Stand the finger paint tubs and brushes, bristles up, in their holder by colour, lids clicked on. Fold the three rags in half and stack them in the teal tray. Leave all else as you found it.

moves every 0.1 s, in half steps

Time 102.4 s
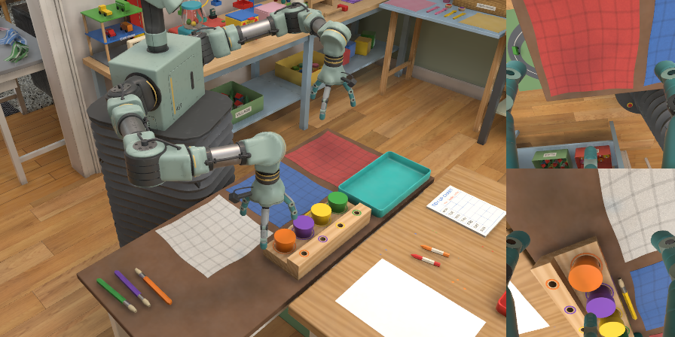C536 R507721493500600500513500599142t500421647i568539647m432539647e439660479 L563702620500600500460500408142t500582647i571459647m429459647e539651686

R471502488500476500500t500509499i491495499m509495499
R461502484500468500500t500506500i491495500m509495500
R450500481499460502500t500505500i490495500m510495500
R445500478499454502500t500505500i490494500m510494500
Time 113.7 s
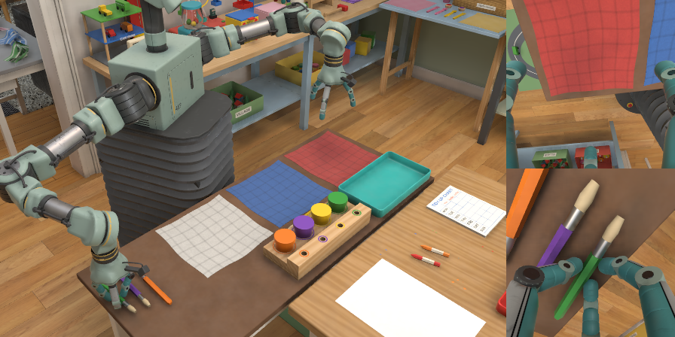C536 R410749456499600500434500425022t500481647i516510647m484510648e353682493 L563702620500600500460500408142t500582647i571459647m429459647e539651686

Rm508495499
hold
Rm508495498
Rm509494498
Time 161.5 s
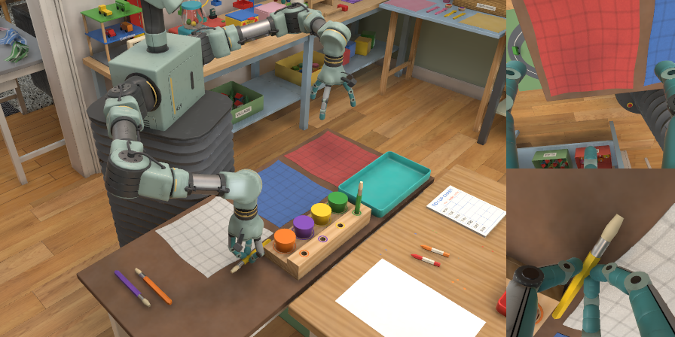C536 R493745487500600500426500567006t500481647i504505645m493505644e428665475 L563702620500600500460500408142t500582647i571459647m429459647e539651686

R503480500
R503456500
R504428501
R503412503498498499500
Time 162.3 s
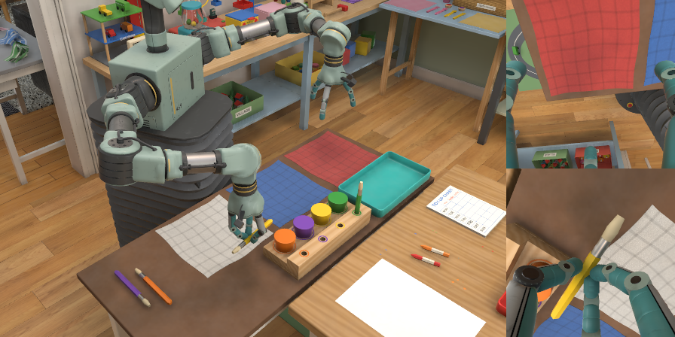C536 R494726487504600496423506563006t500481647i504505645m493505644e426656476 L563702620500600500460500408142t500582647i571459647m429459647e539651686

R524478505482472481500
R526482507480472480500e483492498
R526482507479472479500
R526484507482472479500
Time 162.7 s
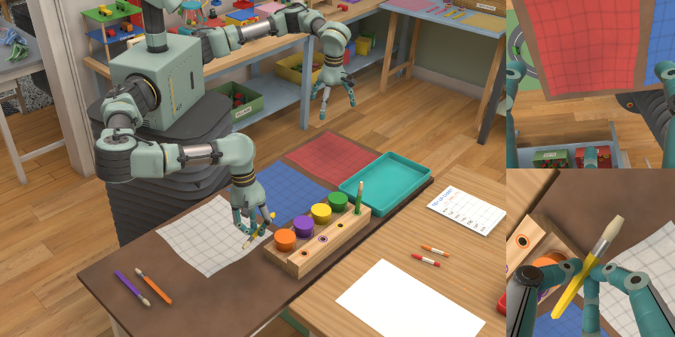C536 R499722487517598486415522548006t500481647i504505645m493505644e424654476 L563702620500600500460500408142t500582647i571459647m429459647e539651686

R524484505482470479500
R526484504480470480500
R526482504480472480500
R526482507480472480500
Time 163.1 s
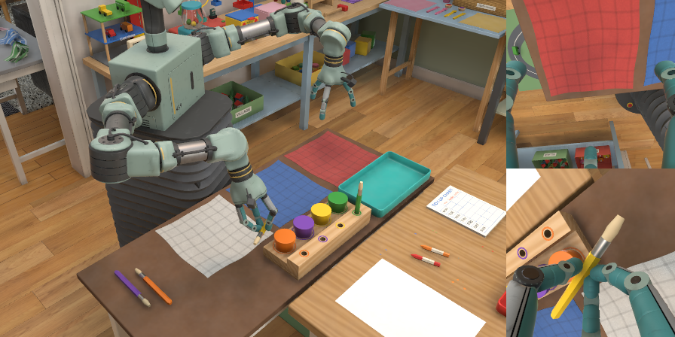C536 R503719488532593479412537529006t500481647i504505645m493505644e421654475 L563702620500600500460500408142t500582647i571459647m429459647e539651686

R524482505482472479500
R524484505480472477500
R526484504479472479500
R526484504480472480500
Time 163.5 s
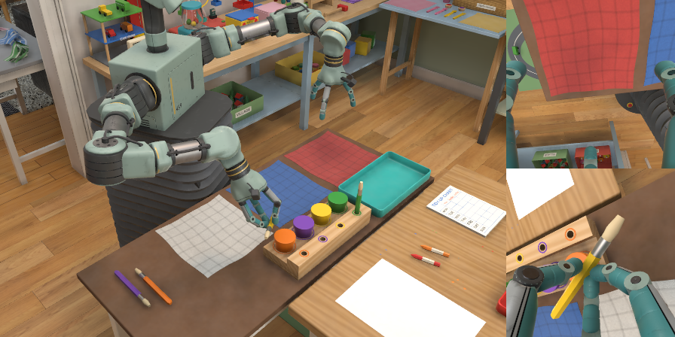C536 R507716488547585476414551510006t500481647i504505645m493505644e418656475 L563702620500600500460500408142t500582647i571459647m429459647e539651686

R526484504480470480500
R526484504482470479500
R524484505482470479500
R526484504480472480500
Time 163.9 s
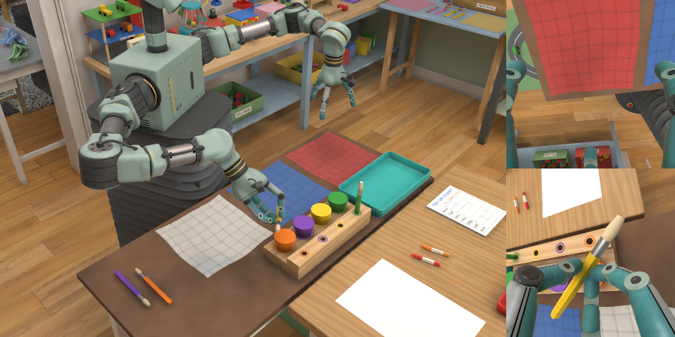C536 R512712489561575476421561489006t500481647i504505645m493505644e415658474 L563702620500600500460500408142t500582647i571459647m429459647e539651686

R526484504480472480500
R526486504479472479500
R526486504480472477500
R524484503480472477500e472514499
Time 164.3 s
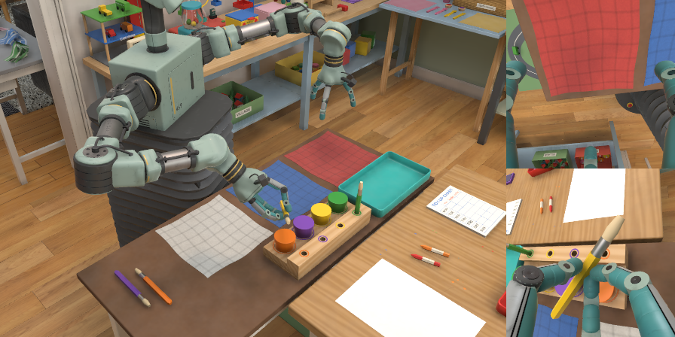C536 R516710489572566478431566471006t500481647i504505645m493505644e412661473 L563702620500600500460500408142t500582647i571459647m429459647e539651686

R526484504480472480500
R526486504480472480500
R529490507480470480500
R530494508482470479500
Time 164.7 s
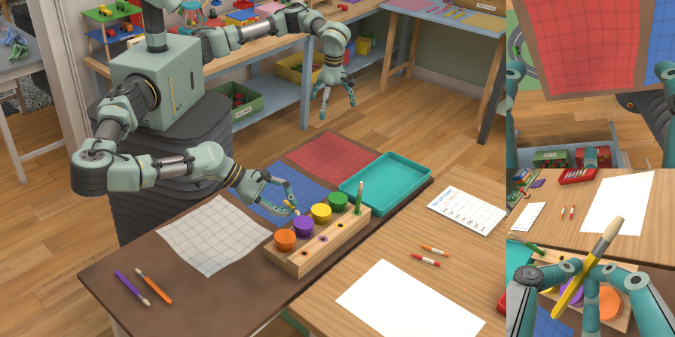C536 R521707490584552485448569450006t500481647i504505645m493505644e409663473 L563702620500600500460500408142t500582647i571459647m429459647e539651686

R533496510482470479500
R534500513482472479500e494542498
R535502515480472480500e493558499 Le501496493
R534502513480472480500e492566501
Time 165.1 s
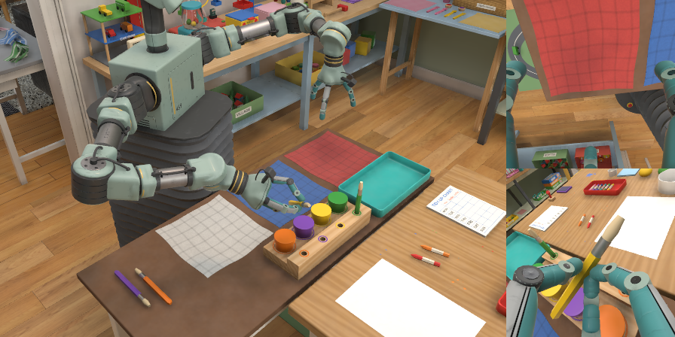C536 R526706492591540495466568435006t500481647i504505645m493505644e409669473 L563702620500600500460500408142t500582647i571459647m429459647e539651686

R535502512479472479500e495558503
R534502513480472477500e499552504
R534500513480472477500e506542505
R534502513482470479500e507538504
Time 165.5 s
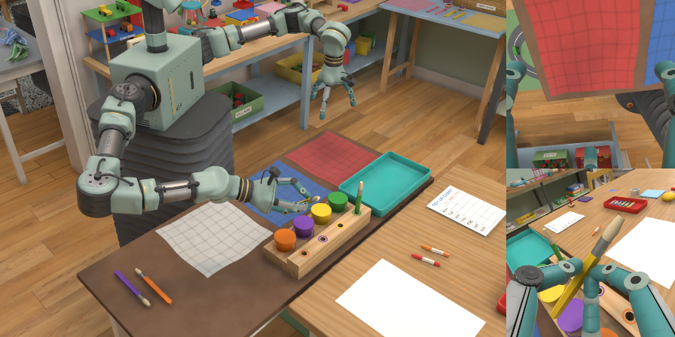C536 R532706495596529507486562423006t500481647i504505645m493505644e410678473 L563702620500600500460500408142t500582647i571459647m429459647e539651686

R535500512480470480500e517532504
R535502512480472480500
R536500513480472480500
R536500513482472479500
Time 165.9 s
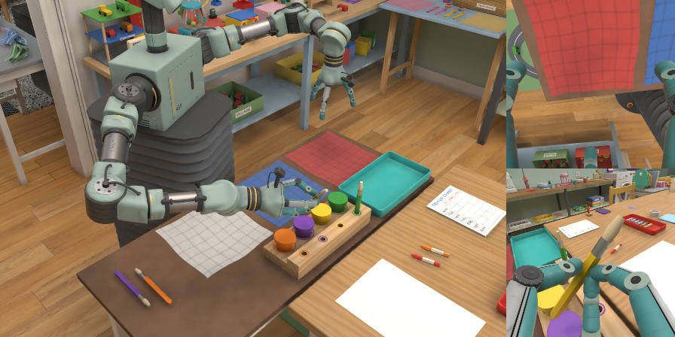C536 R538706497596519520507553416006t500481647i504505645m493505644e414683474 L563702620500600500460500408142t500582647i571459647m429459647e539651686

R536500513482472479500
R536502513482472479500e541500504
R536502513480472480500
R536498513479472479500
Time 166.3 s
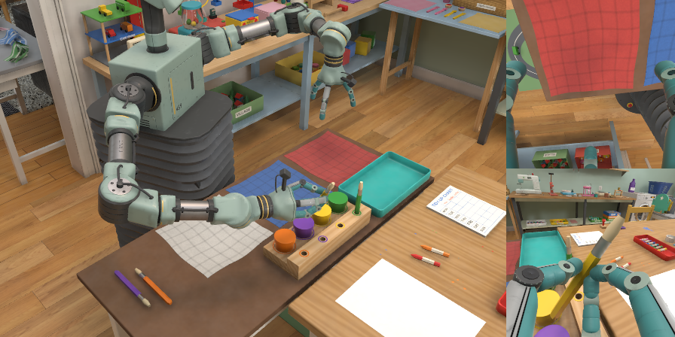C536 R543705499593510535528541413006t500481647i504505645m493505644e422683475 L563702620500600500460500408142t500582647i571459647m429459647e539651686

R536500513479472479500e556492509
R536500513480472480500e559492512
R536500513480472480500e565490514
R536500513480472480500e569490518
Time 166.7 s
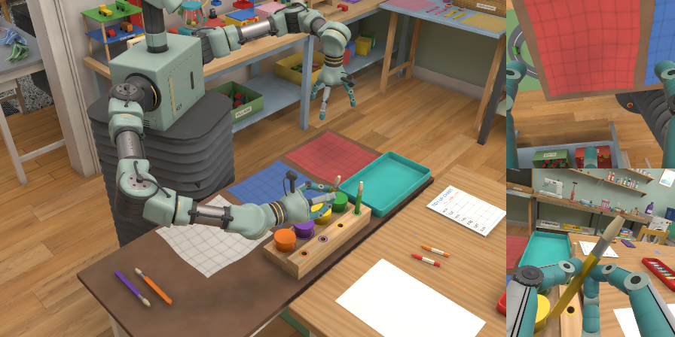C536 R549705502587504549547526416006t500481647i504505645m493505644e432681477 L563702620500600500460500408142t500582647i571459647m429459647e539651686

R536500513480472480500e575496523
R536500513480472480500
R535504515482474481500
R534514516485478484500
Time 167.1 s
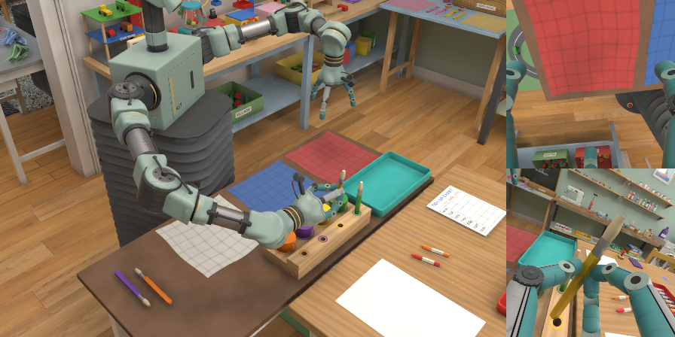C536 R555705504578500563563510423006t500481647i504505645m493505644e445681481 L563702620500600500460500408142t500582647i571459647m429459647e539651686

R528524516488484489500
R524530515492490493500
R517534514
R512530513498498499500
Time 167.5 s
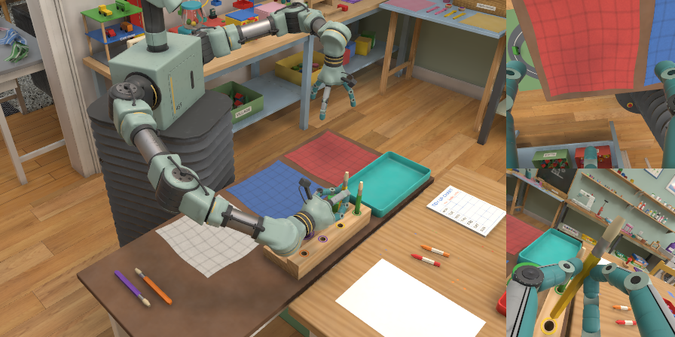C536 R559710507573500569569502427006t500481647i504505645m493505644e454685486 L563702620500600500460500408142t500582647i571459647m429459647e539651686

R508518509
hold
hold
R502500501500500500500
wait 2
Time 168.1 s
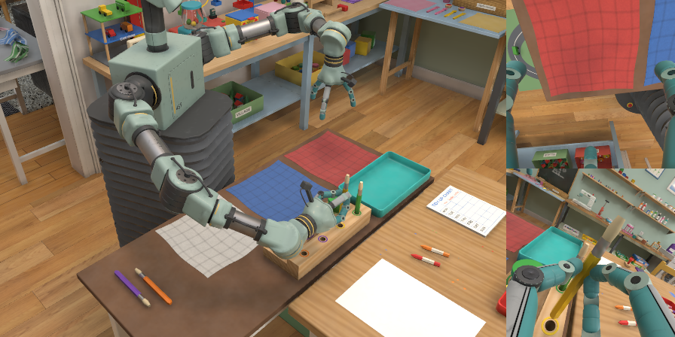C536 R559712507572500569569502428006t500481647i504505645m493505644e455687488 L563702620500600500460500408142t500582647i571459647m429459647e539651686

R502506501
R502512501498500499500
R502518501500500497500
R502518501498500496500
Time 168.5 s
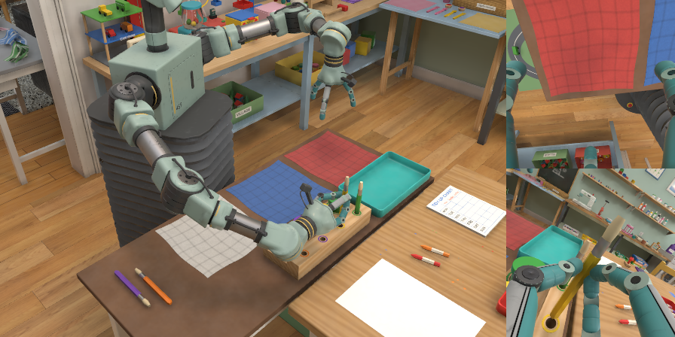C536 R559713507572500569569501428006t500481647i504505645m493505644e456688488 L563702620500600500460500408142t500582647i571459647m429459647e539651686

R502516501
R500514500
R502510501498500499500
hold
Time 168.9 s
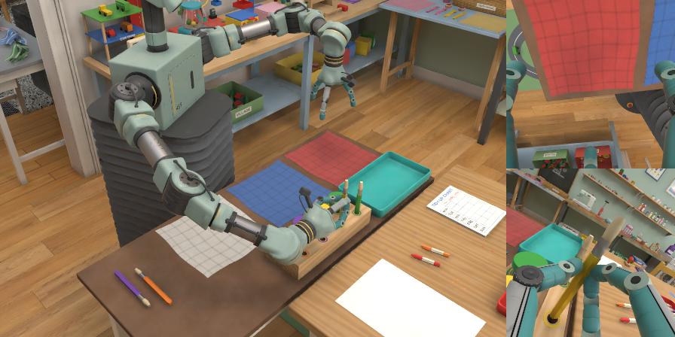C536 R559716507572499569569499428006t500481647i504505645m493505644e456690489 L563702620500600500460500408142t500582647i571459647m429459647e539651686

hold
hold
R499502502
R499504502
R499508502
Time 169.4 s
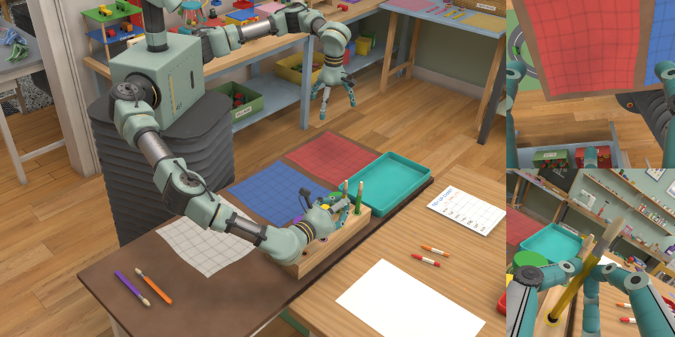C536 R559716507572499569569499428006t500481647i504505645m493505644e456690489 L563702620500600500460500408142t500582647i571459647m429459647e539651686

R500508500
R502508501
R502508501
R502508504
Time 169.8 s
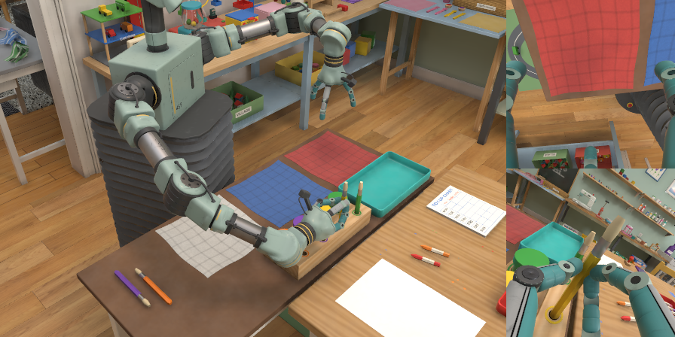C536 R559718507572499569569499428006t500481647i504505645m493505644e457691490 L563702620500600500460500408142t500582647i571459647m429459647e539651686

R500508503
R500508503
R502508501
hold
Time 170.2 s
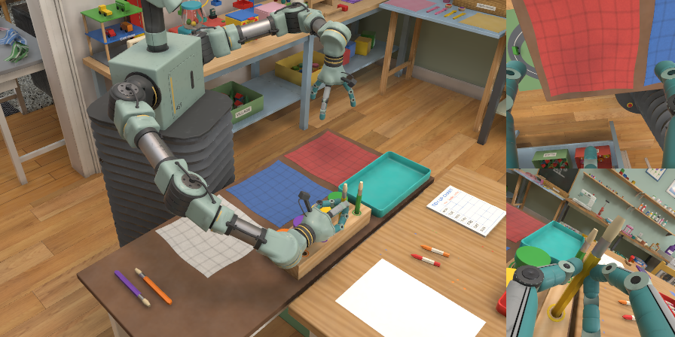C536 R559719507572499569569499428006t500481647i504505645m493505644e457692490 L563702620500600500460500408142t500582647i571459647m429459647e539651686

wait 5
R500500503
hold
hold
hold
R500504503
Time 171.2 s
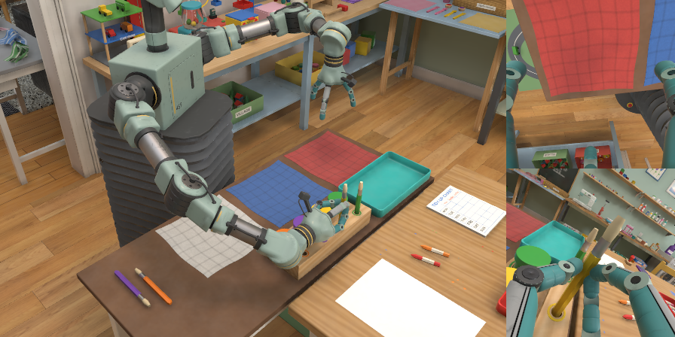C536 R559719507572499569569499428006t500481647i504505645m493505644e457693490 L563702620500600500460500408142t500582647i571459647m429459647e539651686

R500508503
R500512503
R502514501
R502514501
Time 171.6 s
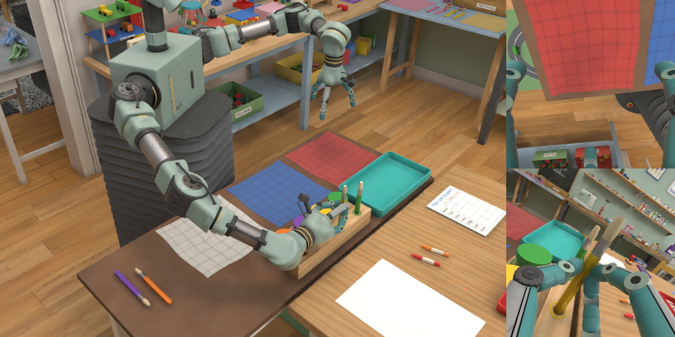C536 R559721507572499569569499428006t500481647i504505645m493505644e457694491 L563702620500600500460500408142t500582647i571459647m429459647e539651686

R500514503
R500514503
R500514503
R502514501
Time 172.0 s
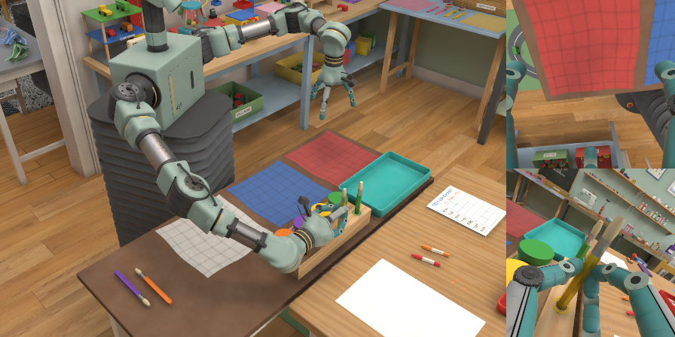C536 R559723507572499569569499428006t500481647i504505645m493505644e458695492 L563702620500600500460500408142t500582647i571459647m429459647e539651686

R502512501
hold
hold
hold
Ri484488487
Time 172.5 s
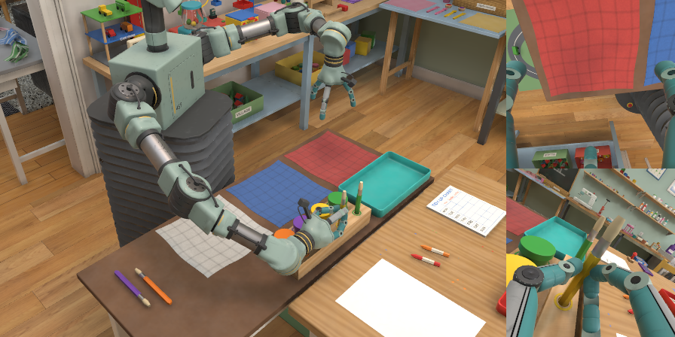C536 R559725507572499569569499428006t500481647i504505645m493505644e459696493 L563702620500600500460500408142t500582647i571459647m429459647e539651686

Rt500513494i491492492m508494494
Rt500502498i506500499m496501500
Rt500495500i516506502m487507503
Rt500494500i518507502m485507503
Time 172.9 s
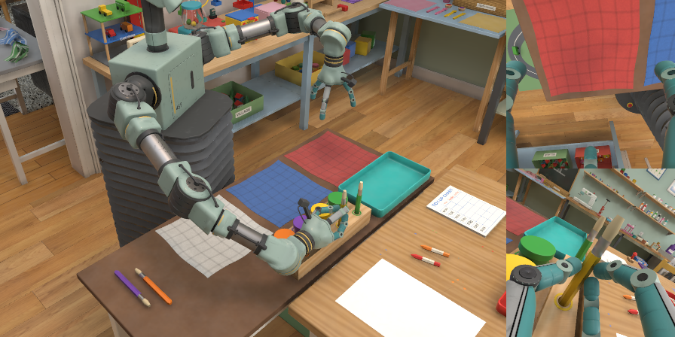C536 R559725507572499569569499428019t500479646i513508645m486509645e459696493 L563702620500600500460500408142t500582647i571459647m429459647e539651686

Rt500494500i517507502m486506503
Rt500498500i507503501m494503501
Ri501501500m499501500
Rm501500500
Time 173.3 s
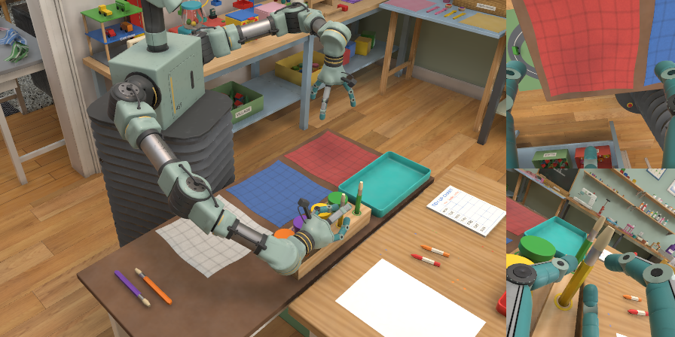C536 R559725507572499569569499428035t500475646i523513647m478513647e459696493 L563702620500600500460500408142t500582647i571459647m429459647e539651686

hold
hold
hold
hold
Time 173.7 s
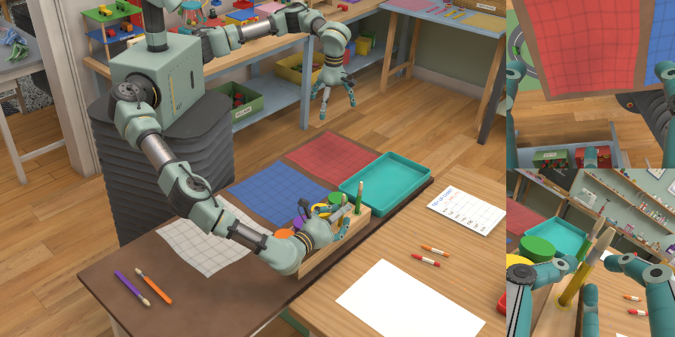C536 R559725507572499569569499428034t500475646i522513646m478513647e459696493 L563702620500600500460500408142t500582647i571459647m429459647e539651686

hold
Re504496498
Re510488498
R502500504e514482499
Re513482501
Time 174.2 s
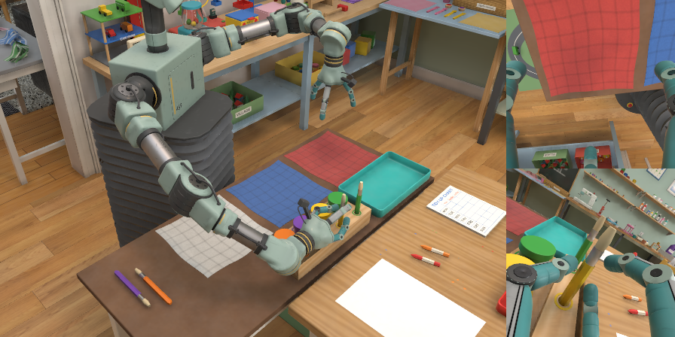C536 R559725507572499569569499428034t500475646i522513646m478513647e460694493 L563703620500600500460500408142t500582647i571459647m429459647e539651686

Re516482503
Re517482504
hold
R494498495500500500500e504490498
